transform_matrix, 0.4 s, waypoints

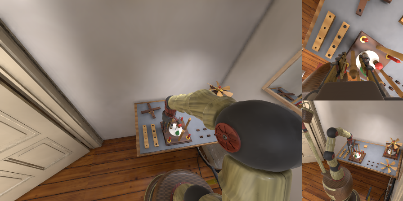R 452 81 121, 0 0 -100, 71 -71 0, 45. Base. Camera 56 194 825, 69 1 -72, 2 -100 0
matrix: 0.706 0.708 0.000 0.452 0.708 -0.706 0.002 0.081 0.001 -0.001 -1.000 0.121; gripper: 0.045
base: 0.000 0.000 0.000

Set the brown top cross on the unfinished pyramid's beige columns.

matrix: 0.707 0.707 0.001 0.452 0.707 -0.707 0.002 0.081 0.002 -0.001 -1.000 0.127; gripper: 0.048
